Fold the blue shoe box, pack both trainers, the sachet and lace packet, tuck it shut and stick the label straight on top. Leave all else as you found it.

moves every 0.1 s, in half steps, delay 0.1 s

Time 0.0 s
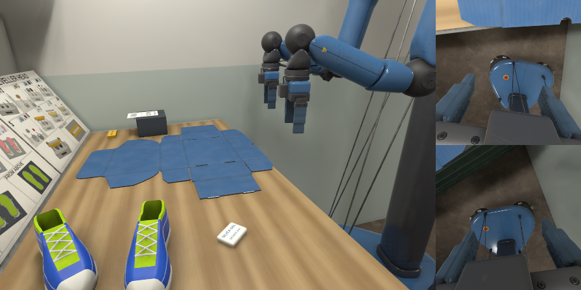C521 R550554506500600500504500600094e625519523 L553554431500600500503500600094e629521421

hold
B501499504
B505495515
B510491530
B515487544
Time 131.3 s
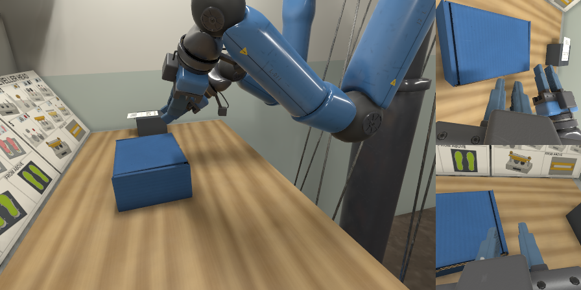C521 R456542435419557514488461591030e559537478 L479524383458572555495437578013e563531371

R429496580544534484500 L543448454504492515500
R429492580543534483500 L528468471
R430490579544536481500 L511488491
R430490579546536483500
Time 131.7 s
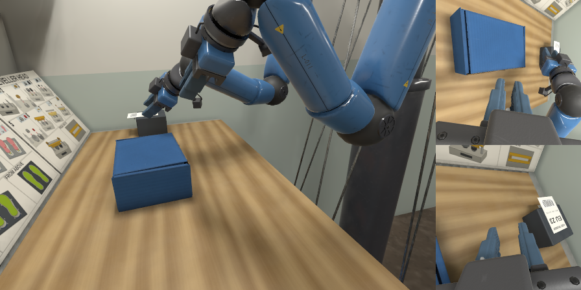C521 R441541453435556552503433575030e540531467 L485517376451568555496436576013e566532369

R429492577544534484500
R431490573541532484500
R435488569540532485500 L500500500501500502500
R449488558534526487500
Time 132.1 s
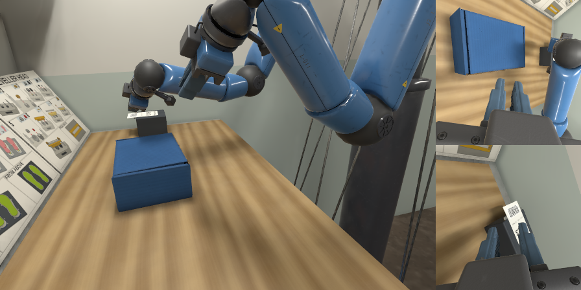C521 R425539469459541581509413548030e520520460 L484517376451568555496435576013e566532369

R461490543525520490500
R467492535521516491500
R469492534522516492500
R476494525515510496500
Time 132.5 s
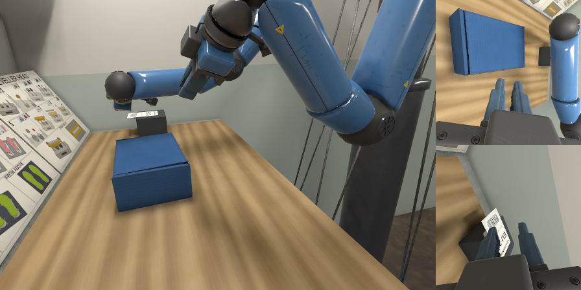C521 R418538478474527593507405530030e504506456 L485517376451567555496435576013e567532369

hold
R501500502500500500500
hold
hold
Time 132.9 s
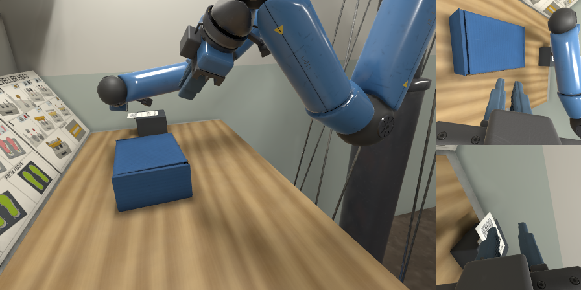C521 R416537479475525594507404528030e502503456 L484517376451567555496435576013e567532369

hold
hold
R501500502
hold
